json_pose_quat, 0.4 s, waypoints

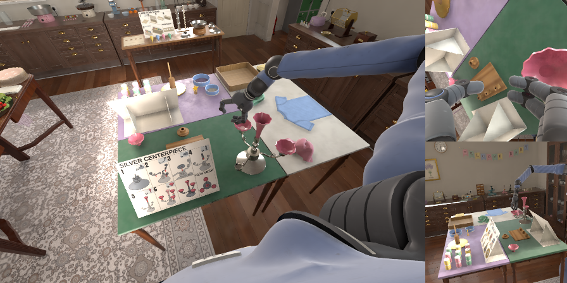R 761 -431 238, 38 35 -86, -63 -59 -51, 44, tips 0 -34 159, 15 32 160, -15 33 160. Base. Head -24 49. Camera 124 -66 879, 60 -25 -76, -41 -91 -2
{"arm": {"position": [0.761, -0.431, 0.238], "rotation": [0.243, -0.885, 0.383, -0.107], "gripper": 0.044, "thumb": [0.000, -0.034, 0.159], "index": [0.015, 0.032, 0.160], "middle": [-0.015, 0.033, 0.160]}, "base": [0.000, 0.000, 0.000], "head": [-0.418, 0.855]}

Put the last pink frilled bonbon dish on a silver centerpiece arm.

{"arm": {"position": [0.836, -0.301, 0.216], "rotation": [0.252, -0.873, 0.399, -0.122], "thumb": [0.000, -0.033, 0.159]}}
